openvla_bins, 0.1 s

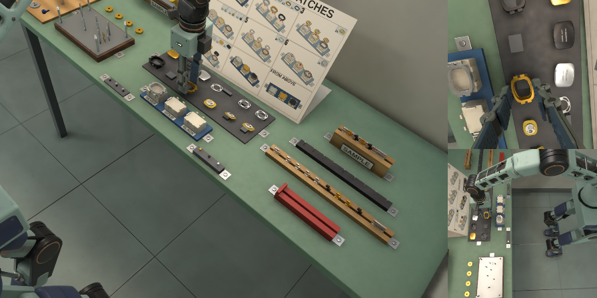R -96 -185 1103, -11 61 78, 59 -60 55, 35. Base. Camera 1616, 11 -62 -78

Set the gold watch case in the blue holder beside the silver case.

127 127 120 128 129 129 46 128 128 128
